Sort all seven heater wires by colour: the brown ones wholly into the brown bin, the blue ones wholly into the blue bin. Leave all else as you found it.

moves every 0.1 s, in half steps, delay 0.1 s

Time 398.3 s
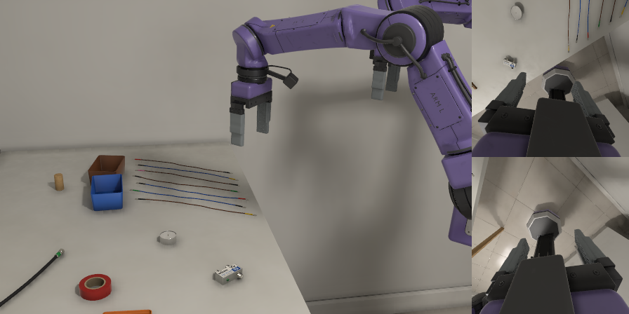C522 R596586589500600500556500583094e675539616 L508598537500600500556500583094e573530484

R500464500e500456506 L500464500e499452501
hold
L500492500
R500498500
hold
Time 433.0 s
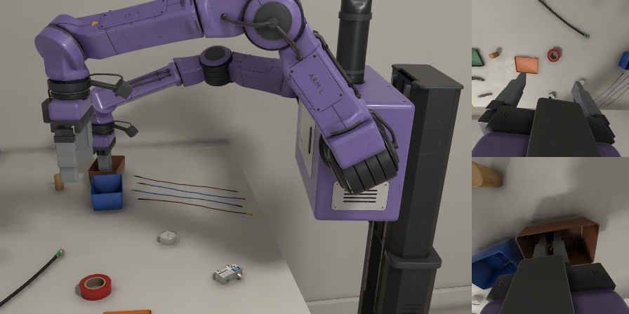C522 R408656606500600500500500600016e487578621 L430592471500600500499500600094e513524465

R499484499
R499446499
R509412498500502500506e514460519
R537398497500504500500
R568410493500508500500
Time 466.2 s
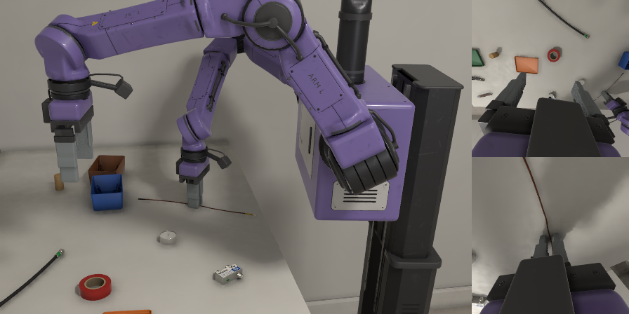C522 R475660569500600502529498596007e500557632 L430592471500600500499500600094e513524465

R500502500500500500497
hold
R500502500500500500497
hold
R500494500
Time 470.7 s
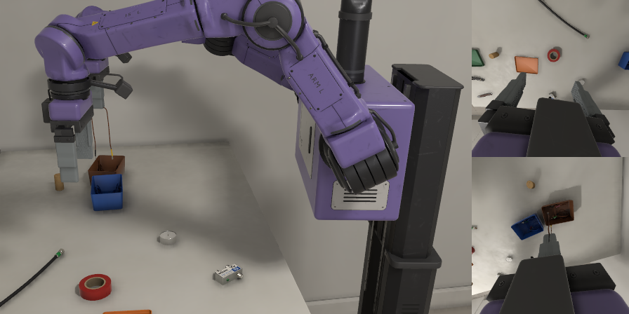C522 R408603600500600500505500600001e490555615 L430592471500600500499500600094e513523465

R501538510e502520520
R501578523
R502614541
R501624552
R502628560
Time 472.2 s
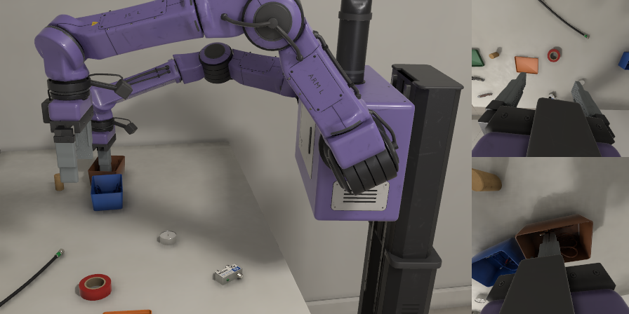C522 R408655606501600500504500600001e487576620 L430592471500600500499500600094e513524465

R500500497
R500498497
hold
hold
R500500500500500500515
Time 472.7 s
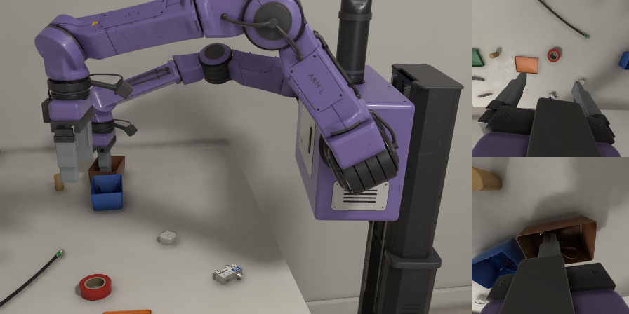C522 R408655606500600500505500600001e487576620 L430592471500600500499500600094e513524465

hold
hold
hold
R500494500
R500464500
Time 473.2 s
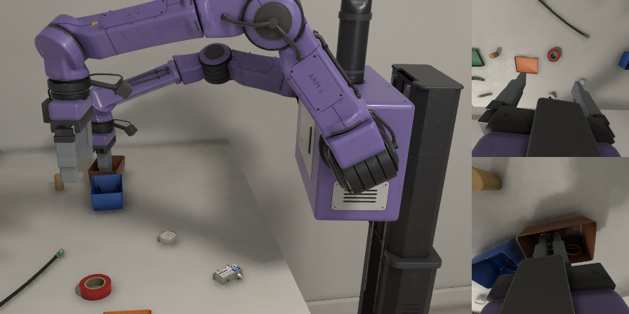C522 R408655606500600500505500600016e487576620 L430592471500600500499500600094e513524465

R500428500500500500506
R500396500e515454511
R503382500500498500500e515452511
R503374497e515450505
R504370496e514448498
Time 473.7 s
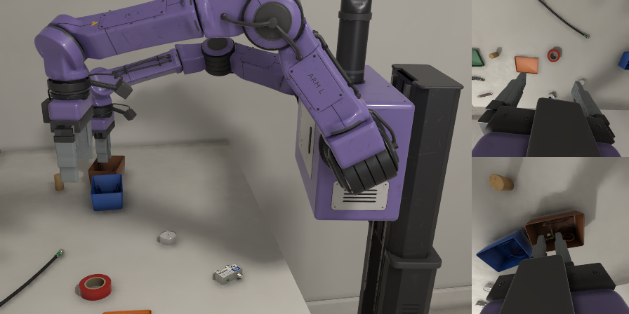C522 R408639606500600500504500600022e490568622 L430592471500600500499500600094e513523465

R503366495500498500500e512448492
R505366493e509450486
R506382492e506458486
R506406492501498499500
R504442496
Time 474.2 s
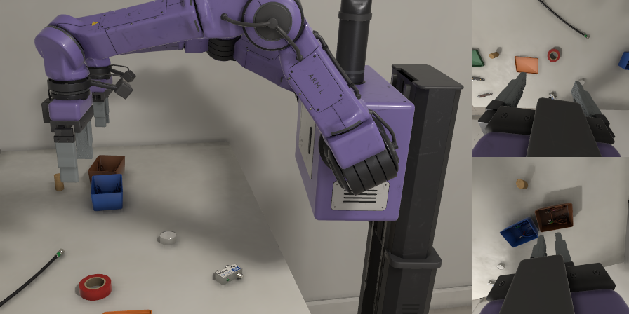C522 R409612604499600500503500600022e492558620 L430592471500600500499500600094e513524465

R501470499
hold
hold
hold
hold
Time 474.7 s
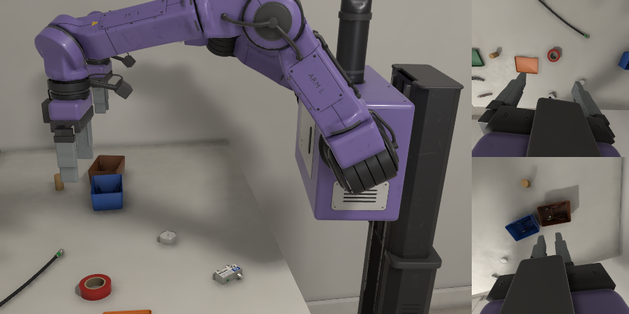C522 R409607604500600501502499600022e492557619 L430592471500600500499500600094e513524465

hold
hold
hold
hold
hold
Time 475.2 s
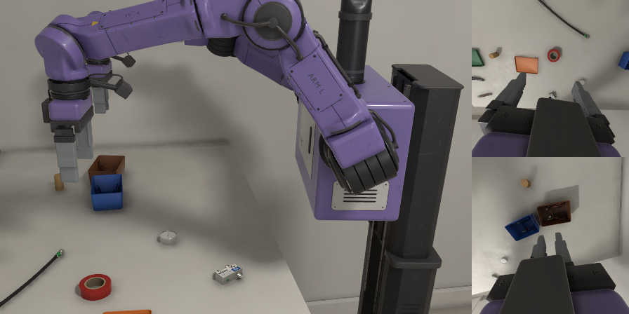C522 R409607604500600501502499600022e492557619 L430592471500600500499500600094e513523465

hold
hold
hold
hold
hold
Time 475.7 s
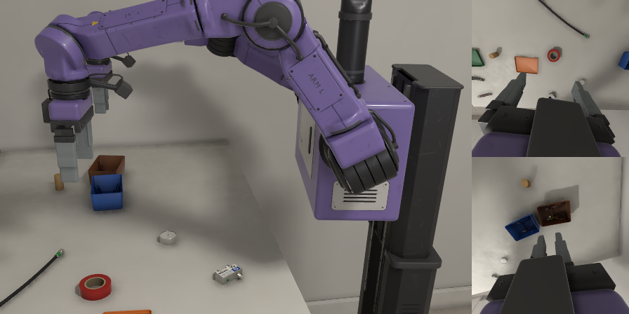C522 R409607604500600501502499600022e492557619 L430592471500600500499500600094e513523465

hold
hold
hold
hold
hold
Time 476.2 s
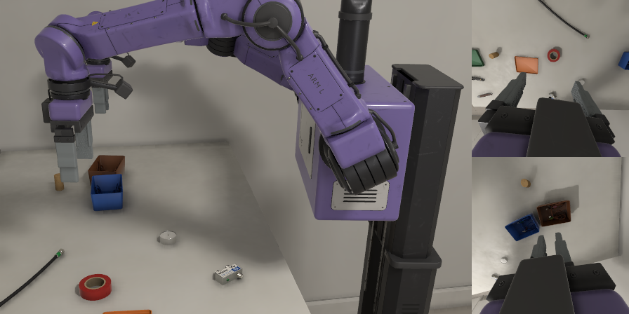C522 R409607604500600501502499600022e492557619 L430592471500600500499500600094e513524465

done
